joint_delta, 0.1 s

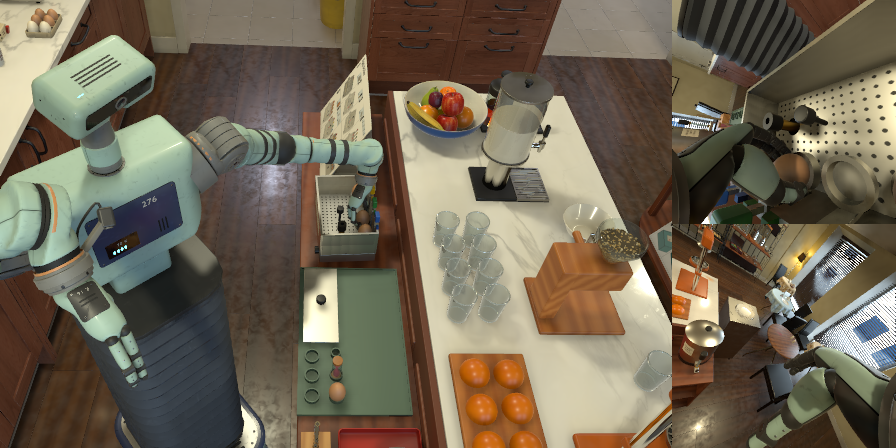R joints 130 70 -82 93 -113 110 -163, 430 -182 736, 0 0 -100, 100 0 0, 81, tips 13 -10 103, 18 89 104, 3 90 105. L joints -24 46 42 52 114 -109 -116, 62 664 101, 21 23 -95, -22 96 18, 36, tips 13 -15 105, 18 -63 105, 3 -64 105. Torso joints 440. Base. Camera 880 -260 1420, -47 47 -74, 66 75 5

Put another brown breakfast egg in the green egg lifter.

R500499500499500500500500 L502501499496499501499486t500499500i500500500m500500500 B500500500
